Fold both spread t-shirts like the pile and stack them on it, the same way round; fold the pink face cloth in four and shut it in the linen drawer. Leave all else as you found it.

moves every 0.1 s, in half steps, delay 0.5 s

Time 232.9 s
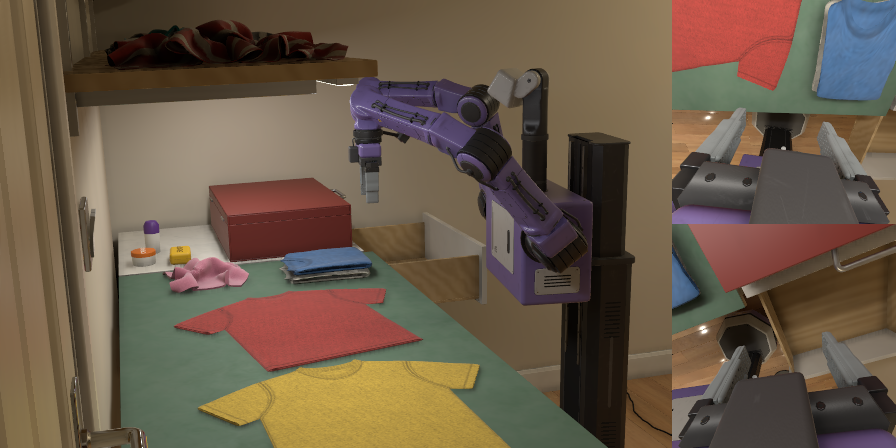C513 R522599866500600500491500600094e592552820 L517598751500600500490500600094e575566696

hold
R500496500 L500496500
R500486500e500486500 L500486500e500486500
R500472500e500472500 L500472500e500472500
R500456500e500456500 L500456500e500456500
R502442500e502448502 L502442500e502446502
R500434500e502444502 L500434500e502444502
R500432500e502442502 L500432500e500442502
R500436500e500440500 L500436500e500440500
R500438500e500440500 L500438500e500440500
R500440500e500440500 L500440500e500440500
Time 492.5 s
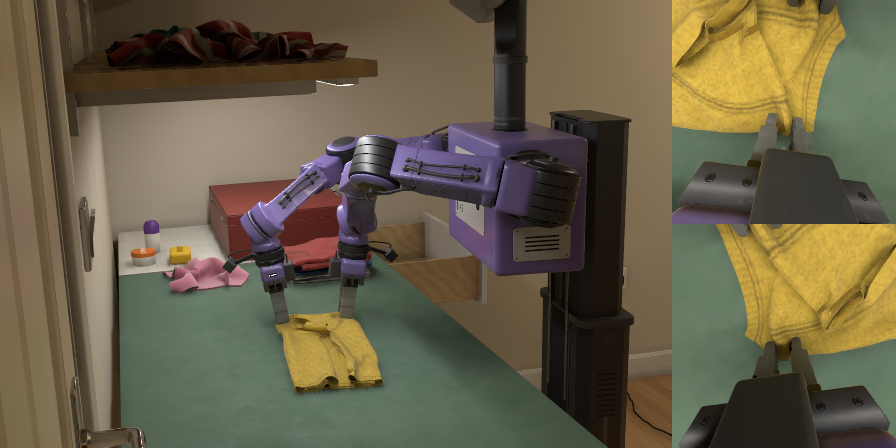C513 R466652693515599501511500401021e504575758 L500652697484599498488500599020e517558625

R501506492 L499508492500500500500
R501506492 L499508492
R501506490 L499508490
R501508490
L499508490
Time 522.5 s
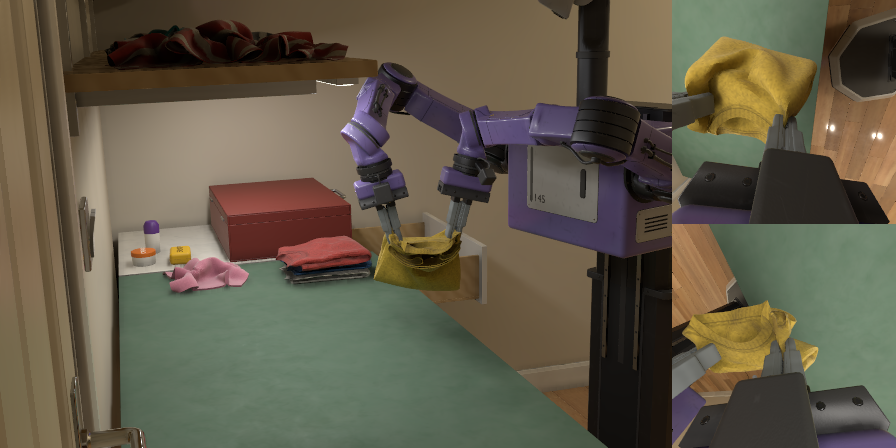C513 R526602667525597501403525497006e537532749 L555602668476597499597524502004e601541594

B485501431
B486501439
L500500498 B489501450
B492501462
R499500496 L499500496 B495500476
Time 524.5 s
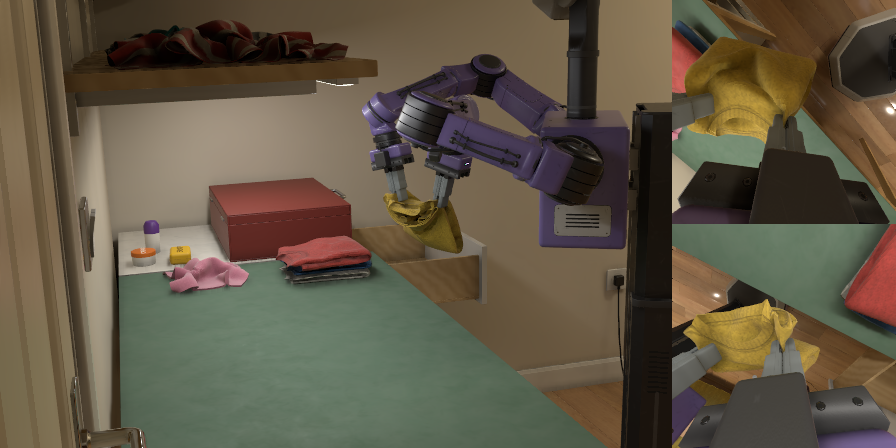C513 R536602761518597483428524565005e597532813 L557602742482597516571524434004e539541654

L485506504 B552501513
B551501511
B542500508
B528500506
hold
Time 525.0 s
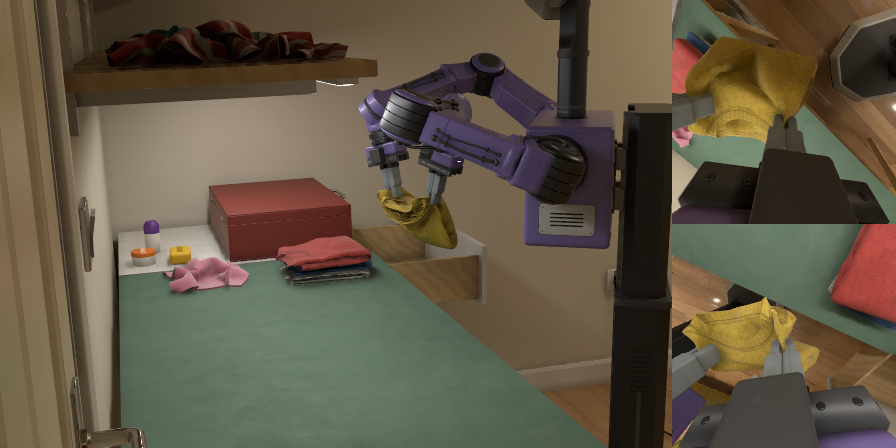C513 R528601766517597484429523567005e584532817 L548601747481597517570525433004e525541660

hold
hold
hold
hold
hold
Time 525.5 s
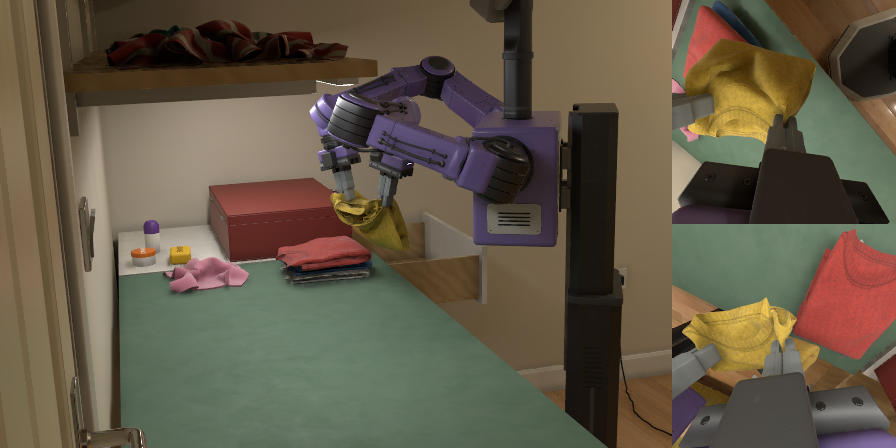C513 R503602769519597484428525564005e564532821 L524602750482597516572524435004e509542662

hold
hold
hold
hold
hold
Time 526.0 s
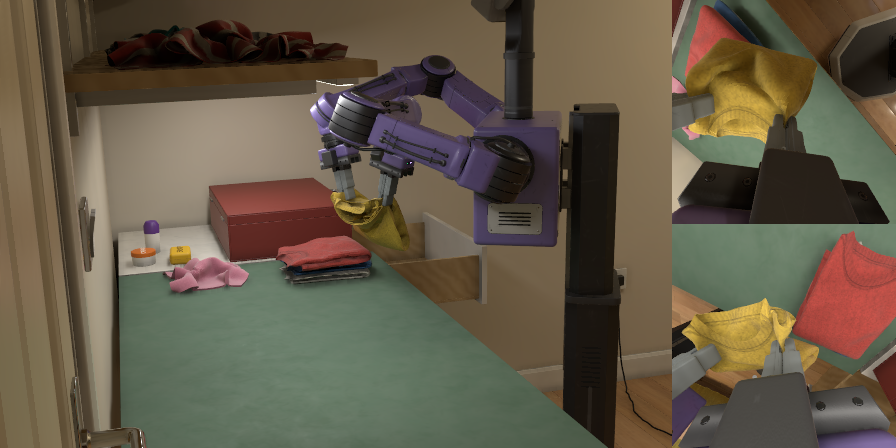C513 R504601768518597484427524564005e564532821 L525602750481597516572525435004e509541661

R499498510500504500500 L495500507500504500500
R499498520500508500500 L492498513500510500500
R498496528500514500500 L487496520500514500500
R495496534500516500500 L485496524500516500500
R493496535500516500500 L482496526500516500500
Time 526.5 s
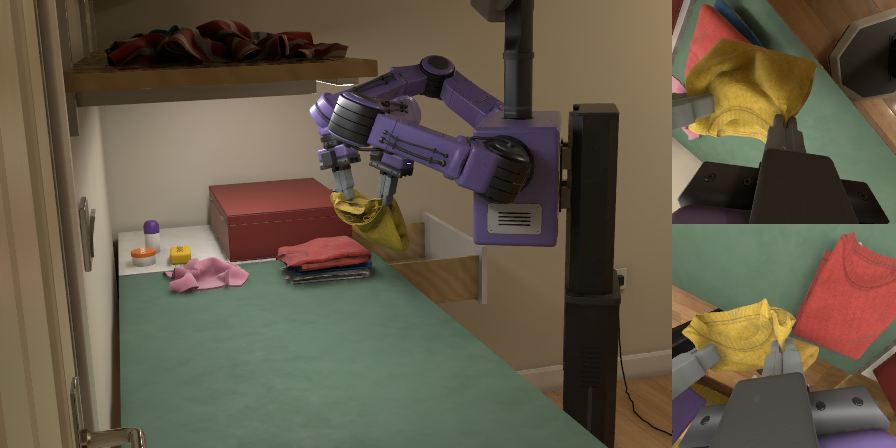C513 R504601768518597484427524564005e564532821 L525602750481597516572525435004e509541661

R493496535502516500500 L482498526500516500500
R493498537502516500500 L480496526500516500500
R493498537502518500500 L480498528500518500500
R493498539500518500500 L478498527500518500500
R493498539500518500500 L476498529502520500500e494526515
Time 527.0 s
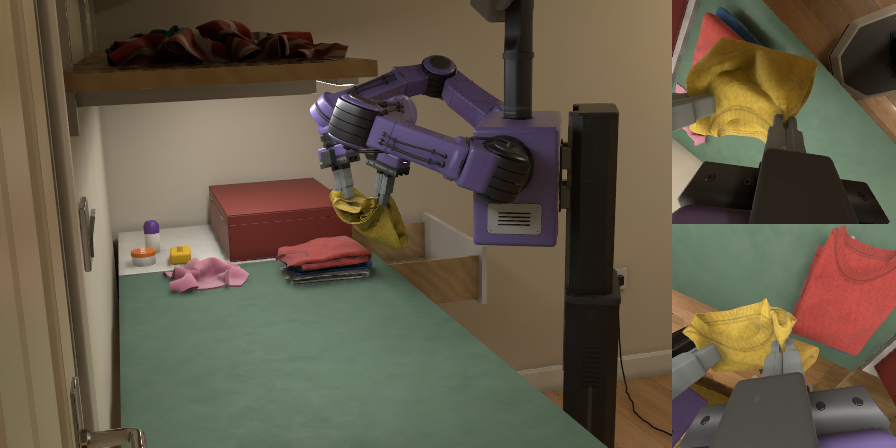C513 R504601772517597483431524568005e565532823 L523601752483597517569524431004e508543663

R491498539500518500500 L474498529502520500500e494528517
R491498539500520500500 L474500531502520500500e494530517
R491500539500520500500 L474500531500520500500
R488500541500520500500 L471502532500520500500
R488500541500518500500 L471500532500520500500
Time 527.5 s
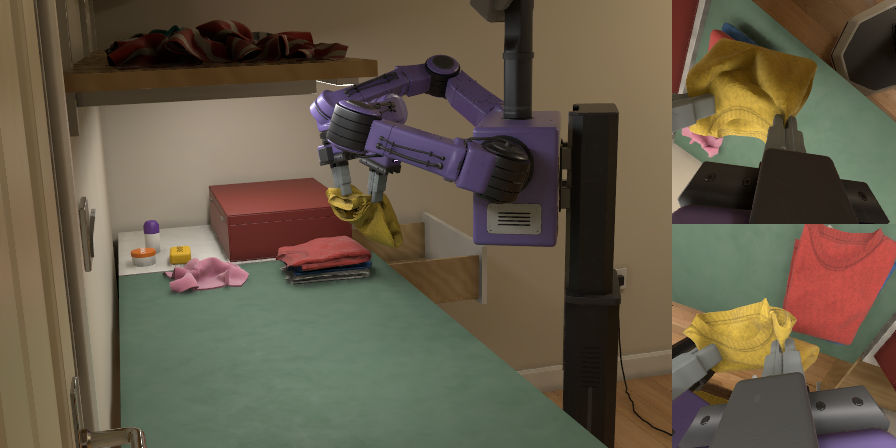C513 R502601780515597481440524576005e569532826 L519601758485597519559524423004e508547666

R487502539502518500500 L469502532500520502500
R487502537502520500500e505510511 L470502530502518502500
R487502537502520500500e505510511 L470502528502518502500
R485502536500518500500 L468502526502518500500
R485502534500518500500 L468502526500518500500
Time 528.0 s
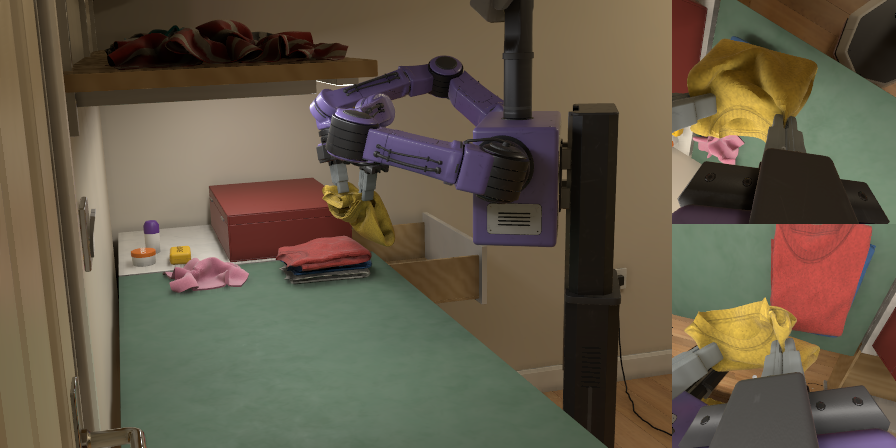C513 R500601788512597479450524583005e571533828 L514601765488597521548524416004e507552671

R483504532500518500500 L466506524500518500500e501524522
R482508530500518500500 L467510522500516500500e501526522
R480514528500516500500 L467516518500514500500e500528514
R478522525500516500500 L467522518500514502500e501528518
R477528523500516500500 L468526516502512502500
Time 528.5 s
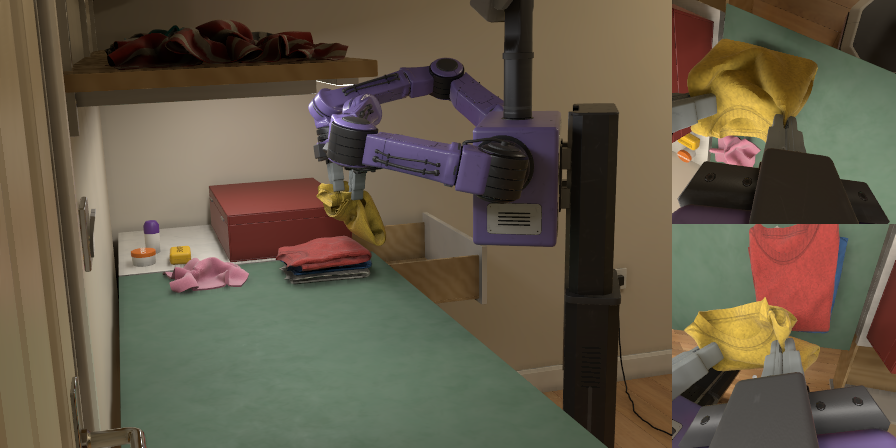C513 R497601795509597478460524589005e572534829 L508601770490597522538524411004e507554674

R477530519500514500500 L470528514500512500500
R484522514 L479520509
R491512507 L487510504500506500500
hold
R500500500502502500500
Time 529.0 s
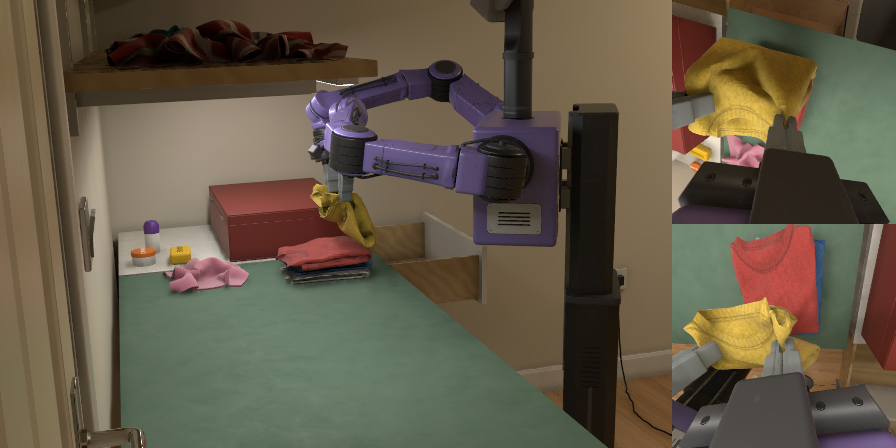C513 R494603801507597477471524592005e571536830 L502603774493597523528524407004e507559678

hold
hold
hold
hold
R500508500 L500510500
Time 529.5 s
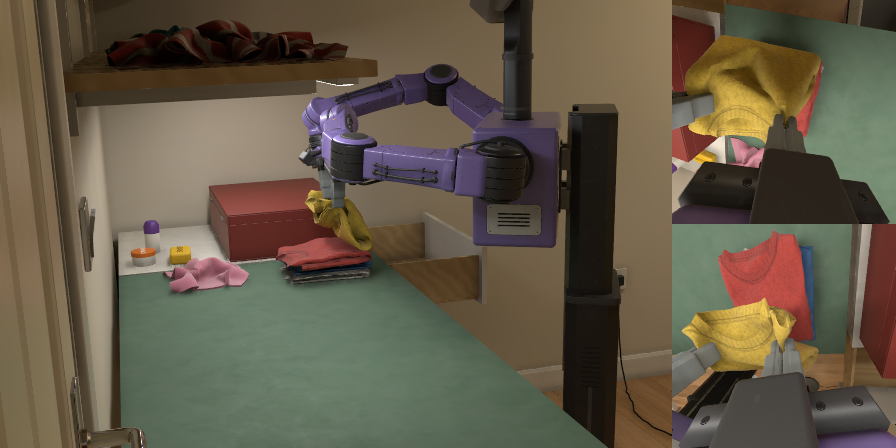C513 R491607804506597476476524594005e569538829 L497607776494597523523524406004e507562680

R498518500 L500518500
R496526499 L498528500
R494530501 L494530497
R492530499498502500500 L492532497
R490530499 L490530497
R486528498 L486528496
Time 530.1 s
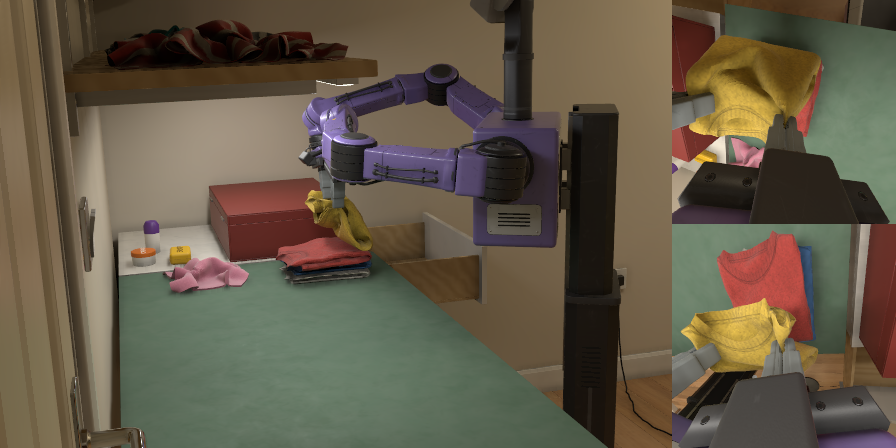C513 R491608803506597477477524594005e569538829 L497608776494597523523524406004e507563680

R482526496 L482526496
R477524495 L477526493e497522494
R473524494 L473526492
R471524494 L469524490
R469526492 L469526490
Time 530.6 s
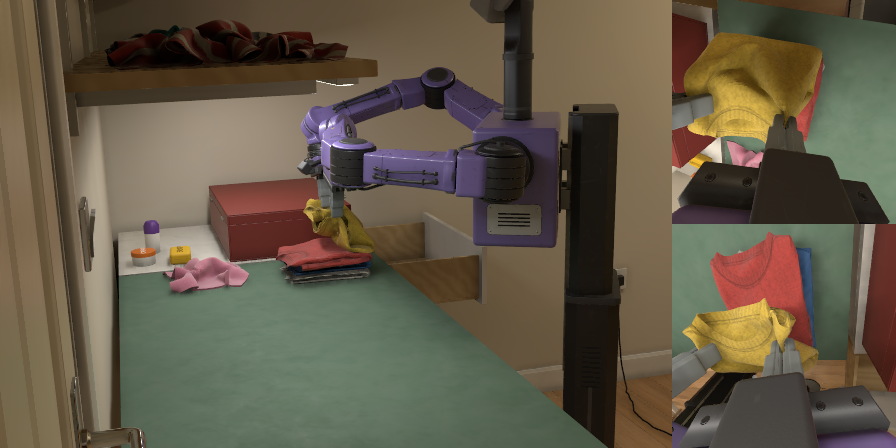C513 R489614803506597476477525594005e567540829 L496614776494597523523524406004e507565680

R469526494 L471526490
R471528494 L473528490
R475528494e476528487 L475528490
R475530494 L475530490
R477530495 L477530493
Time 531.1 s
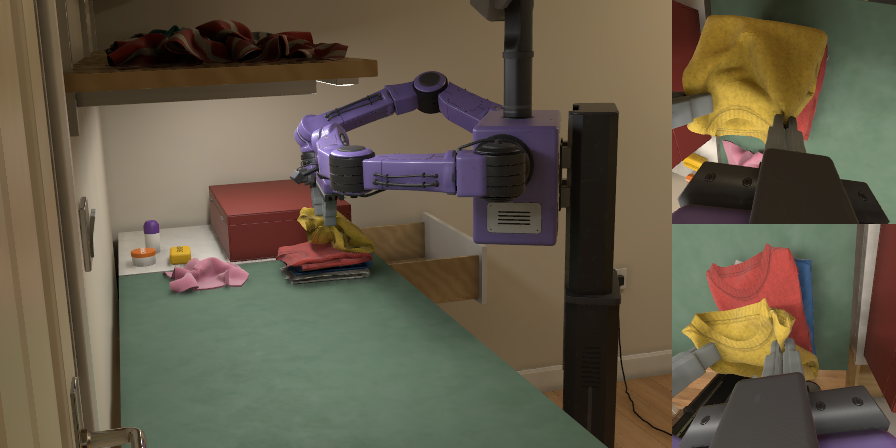C513 R484619803506597476477525594005e562542827 L491619775495597524523524406004e507569679

R476530497 L477530493
R478530497 L479530493
R480532495 L481532491
R482530498 L483530492e501520496
R484530498 L485530492e501520496
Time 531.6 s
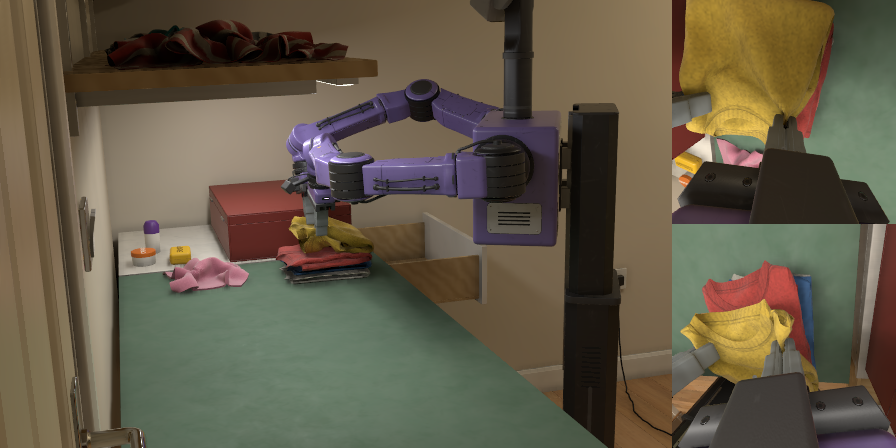C513 R479624801506597476477525594005e556547823 L486624773494597523523524406004e506572678

R484528498 L485530494e502522498
R486530498 L487530494
R486528500 L489528494
R488528500 L491526495
R492518501 L493520495
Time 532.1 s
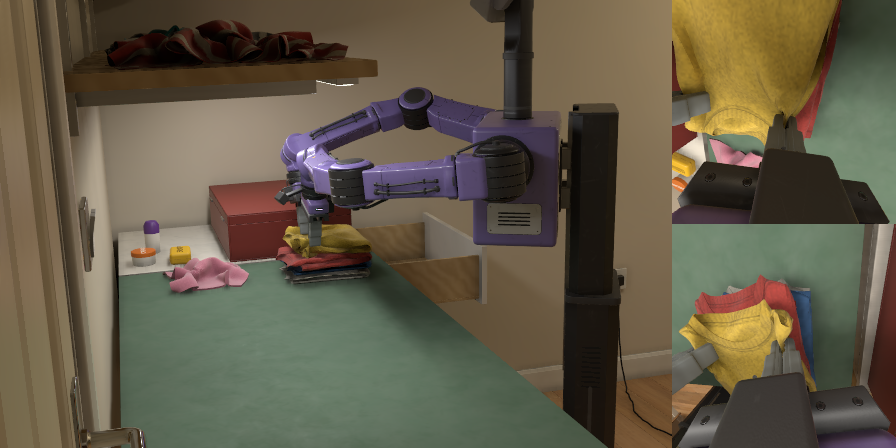C513 R475631801506597476477525594005e552552820 L482631772494597524523524406004e506575678

hold
hold
hold
hold
hold
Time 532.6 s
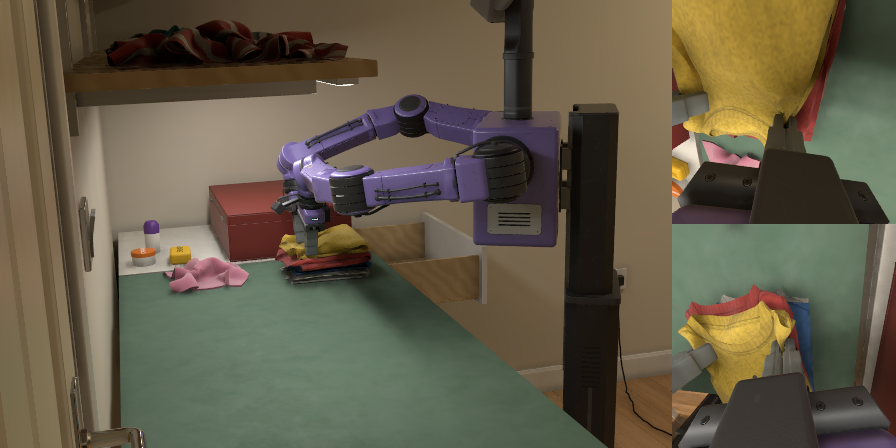C513 R472636800506597476477525594005e549557817 L480636771494597524523524406004e507579678

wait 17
R497496506502500500514 L499496494500498500513
R496492512502500500523 L502492488500498500522
R494490517 L502490482
R495490520500500500503 L505488480500500500504
R495488522 L505488478
R495486520 L507486479
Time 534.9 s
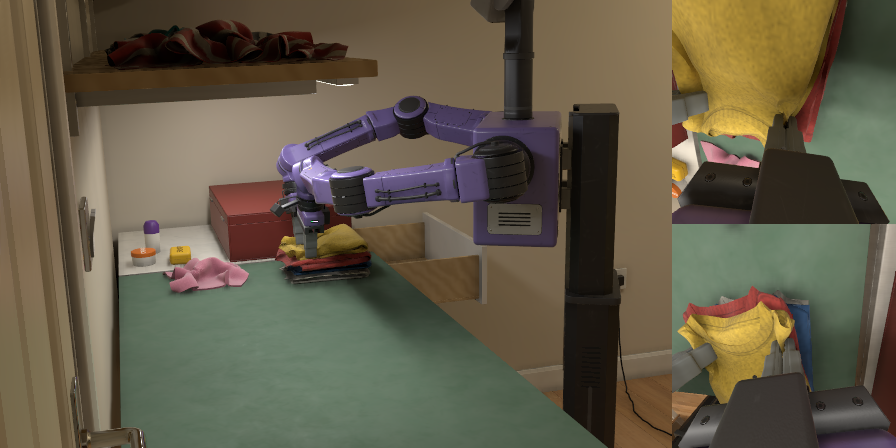C513 R472637800506597476477525594007e548557817 L479637771494597524523525406004e507579677

R495482520 L507484481
R496478516 L504480482498500500500
R496476514 L504476486e498494488
R499476510502500500500 L501474490
R499476508504500501500 L503474492496500499500
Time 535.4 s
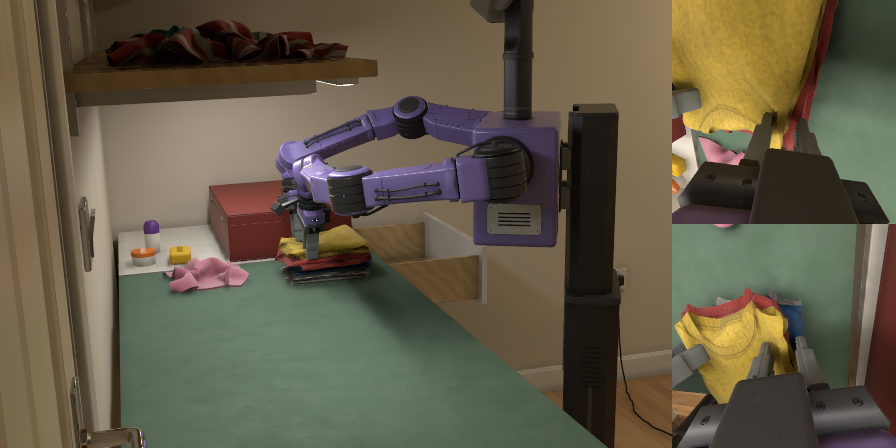C513 R471635803506597476477524594031e548558817 L480635768494597524524525406030e506578674

R499474506 L503474494
R499474506504500501500 L503474494496500499500
R499472504 L503474494
R499472504504500501500 L501472494496500497500
R499472504 L501470496
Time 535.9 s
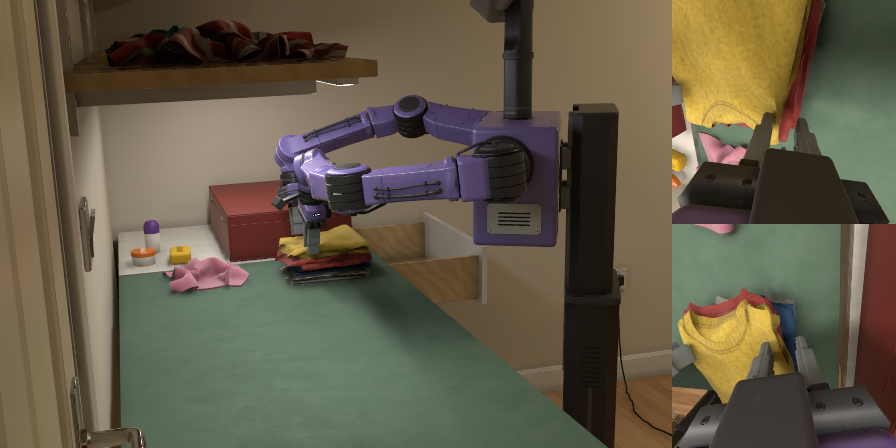C513 R470631807506597477477524594031e548557817 L480631765494597524524524406030e505576670

R497470504504500501500 L501470496496500499500
R498470502 L502472498496502499500
R500472502504500501500 L503472496
R500472502 L501472496496500499500
R500472502 L501472496e499492504
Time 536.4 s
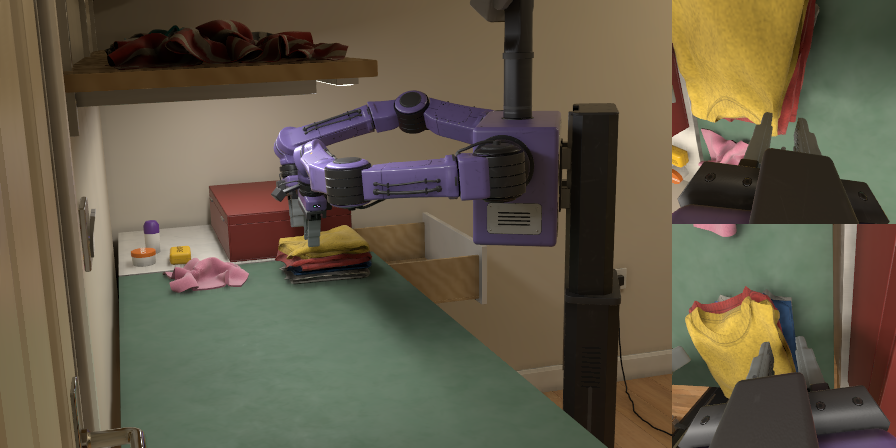C513 R470626808505598479477522595031e549554816 L481626763494598521524522405030e505573670

R500472502502500500500e506490501 L500472498e501490506
R500474502504500501500e506492503 L500474500498500498500
R500476502 L500476500
R500482500 L500482500
L500490498498500500500
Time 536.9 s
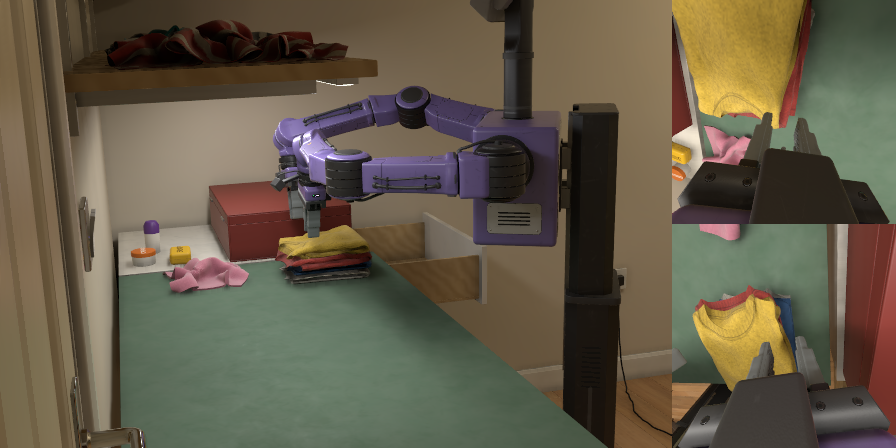C513 R470620808505598481477519595031e549551816 L481620763495598519523520405030e505569671

hold
hold
hold
B501500500
B509500500
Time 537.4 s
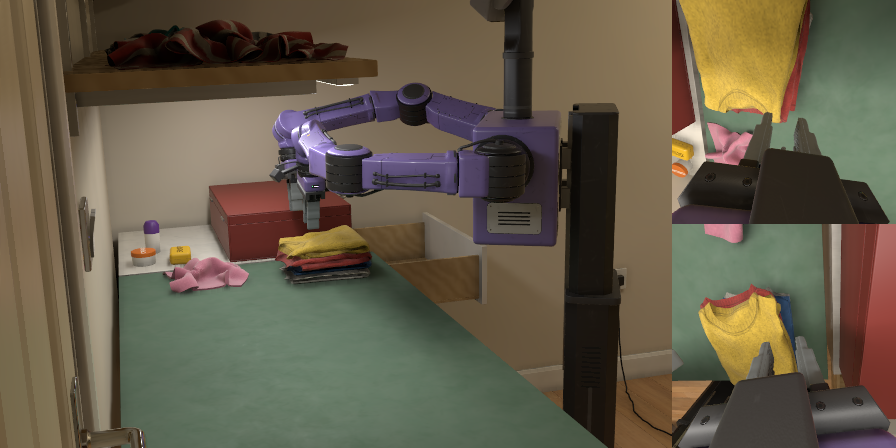C513 R470615809504598483477518596031e550549816 L481615762496598518524518405030e505567672

B524500500
R496504501500500500500 B539500501
B548500502
B552500502
B548500502
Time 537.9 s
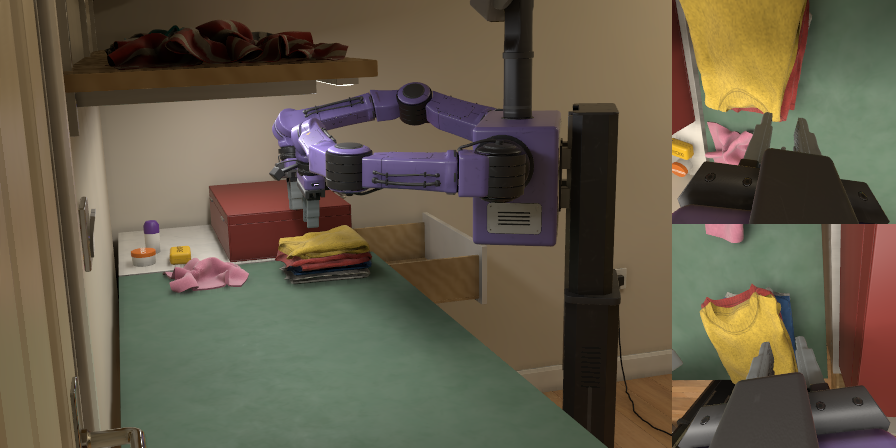C513 R469615809504598483477517596031e550549816 L481615762496598517524517404030e505566672

B538500502
B523500501
hold
hold
hold
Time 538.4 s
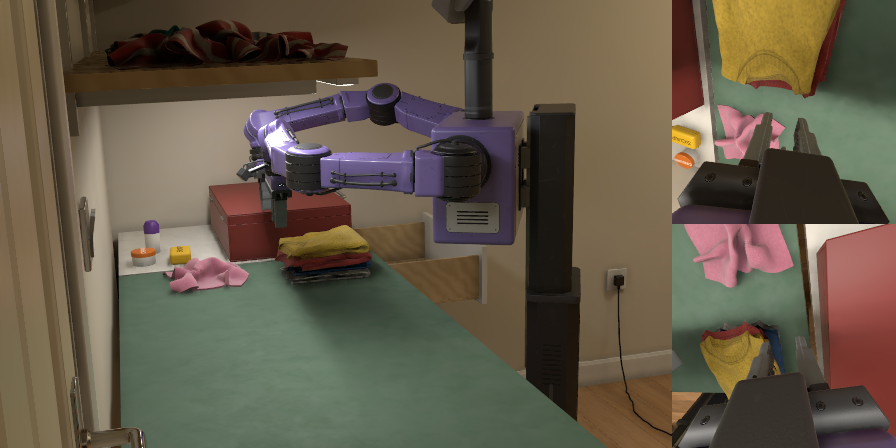C513 R445615816505598483477518596031e526548823 L456615769496598517524517404030e480566678

hold
hold
hold
hold
hold
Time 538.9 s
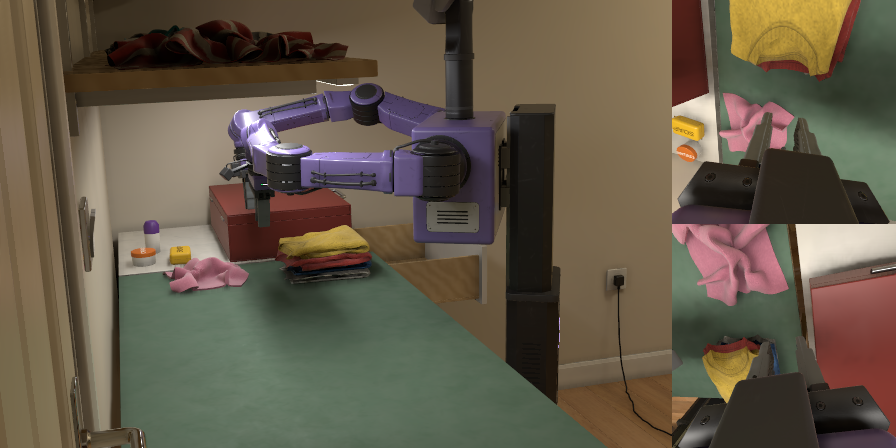C513 R440615816504598483476517596031e520549824 L451615770496598517524517405030e475566679

hold
hold
hold
R497500495502490500500 L496500499500494498500
R491500491504478499500 L492500497500486498500
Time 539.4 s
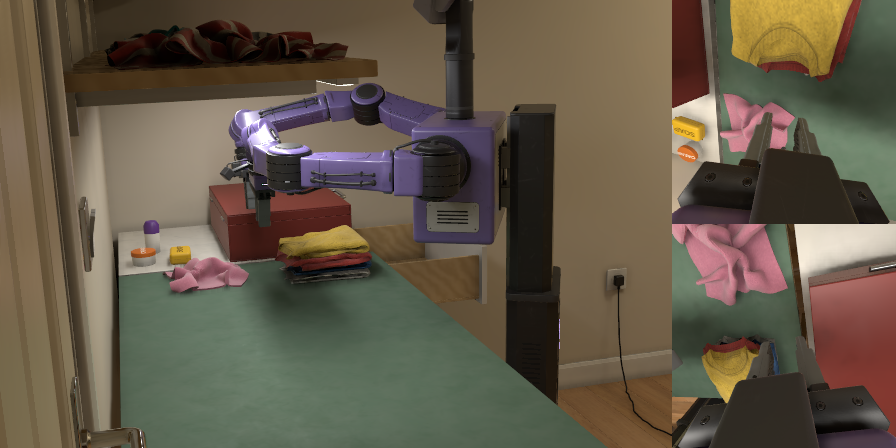C513 R440615817504598483477517596031e520548824 L451615770496598517524517404030e475566680

R488500488506470499500 L488500496499480496500
R484502486506466499500 L486502496499478496500
R484504486506462499500 L486504496499476494500
R486506488508460499500 L486506496499474494500
R486506488508458499500 L486508496499472494500
